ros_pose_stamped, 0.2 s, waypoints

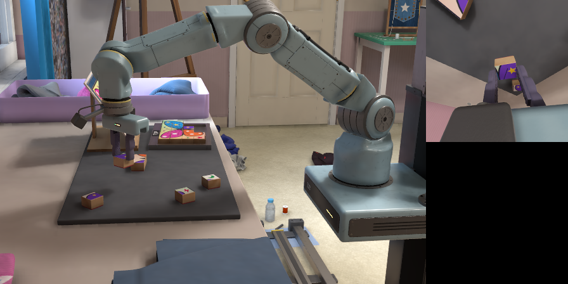R 686 142 92, 1 0 -100, -73 69 -1, 31. Camera 625 1346 482, -12 -95 -30, -99 12 1
pose: {position: {x: 0.6859, y: 0.1422, z: 0.0917}, orientation: {x: -0.397, y: 0.918, z: -0.002, w: 0.004}}
gripper: {position: 0.0310}

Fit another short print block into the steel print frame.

pose: {position: {x: 0.6427, y: 0.0367, z: 0.1017}, orientation: {x: -0.478, y: 0.878, z: -0.001, w: -0.002}}
gripper: {position: 0.0265}
